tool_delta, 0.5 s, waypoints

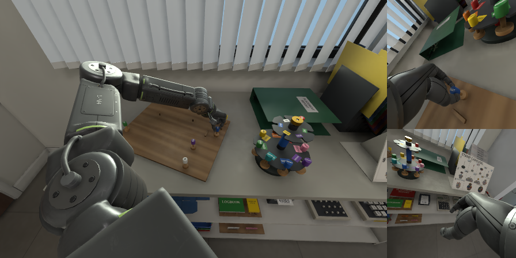R 476 351 -65, -22 96 15, 56 0 83, 26, tips 13 13 104, 13 66 106, 5 37 62, -8 34 56, -18 33 50. L 106 496 506, 0 100 0, -83 0 -55, 8, tips 12 -25 105, 13 -53 105, 6 -36 62, -8 -34 55, -18 -33 50. Base. Head 49 45. Camera 554, 0 70 71, 100 0 0

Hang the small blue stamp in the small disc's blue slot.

R500500500500500500499t500500500m500500500r500500500l500500500 L500500500500500500492t501492498i501508498m500500497r500500498l500500498 B500500500 E499500
